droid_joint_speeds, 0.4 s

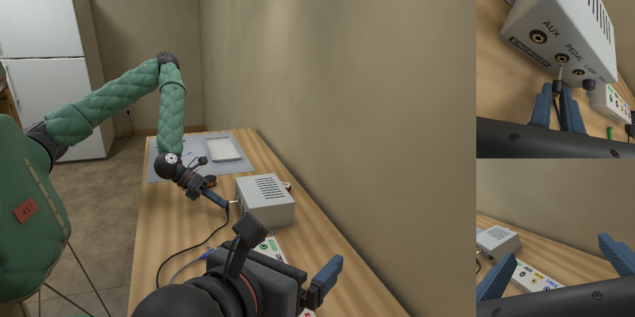R joints 35 49 8 117 -93 69 -18, 734 -419 275, 72 66 -21, 69 -71 14, 110. L joints -60 141 53 138 -156 58 155, 664 40 44, 78 -35 -51, 8 -76 64, 12. Torso joints 488. Camera 618 -721 570, 11 89 -44, 99 -12 0

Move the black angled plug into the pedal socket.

[0.00, 0.00, 0.00, 0.00, 0.00, 0.00, 0.00, 0.00, 0.00, -0.01, 0.00, -0.08, 0.01, -0.08, -0.04, 1.00, 0.000]
